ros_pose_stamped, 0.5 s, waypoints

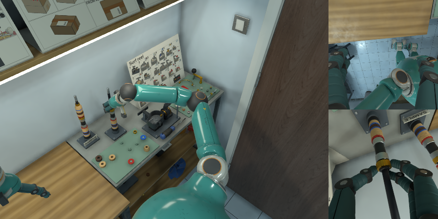R 678 -162 186, 62 7 -78, 10 98 17, 17, tips 0 -18 145, 12 20 147, -12 11 144. L 292 328 396, 0 0 -100, 0 -100 0, 126, tips 0 75 145, 12 -74 147, -12 -74 147. Base. Camera -176 228 1058, 55 -46 -70, -64 -77 1
right_pose: {position: {x: 0.6777, y: -0.1618, z: 0.1861}, orientation: {x: 0.073, y: 0.941, z: 0.064, w: 0.324}}
right_gripper: {position: 0.0167}
right_thumb: {thumb_x: 0.0000, thumb_y: -0.0182, thumb_z: 0.1448}
right_index: {index_x: 0.0115, index_y: 0.0202, index_z: 0.1466}
right_middle: {middle_x: -0.0115, middle_y: 0.0110, middle_z: 0.1441}
left_pose: {position: {x: 0.2924, y: 0.3275, z: 0.3962}, orientation: {x: -1.000, y: 0.000, z: 0.000, w: 0.000}}
left_gripper: {position: 0.1261}
left_thumb: {thumb_x: 0.0000, thumb_y: 0.0751, thumb_z: 0.1454}
left_index: {index_x: 0.0115, index_y: -0.0741, index_z: 0.1465}
left_middle: {middle_x: -0.0115, middle_y: -0.0741, middle_z: 0.1465}
base: {forward: 0.0000, left: 0.0000, turn_left: 0.000}

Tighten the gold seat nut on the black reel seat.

right_pose: {position: {x: 0.6759, y: -0.1613, z: 0.1871}, orientation: {x: 0.465, y: 0.820, z: -0.082, w: 0.325}}
right_gripper: {position: 0.0017}
right_thumb: {thumb_x: 0.0000, thumb_y: -0.0073, thumb_z: 0.1414}
right_index: {index_x: 0.0115, index_y: 0.0080, index_z: 0.1433}
right_middle: {middle_x: -0.0115, middle_y: 0.0093, middle_z: 0.1436}
left_pose: {position: {x: 0.2926, y: 0.3277, z: 0.3961}, orientation: {x: -1.000, y: 0.000, z: 0.000, w: 0.000}}
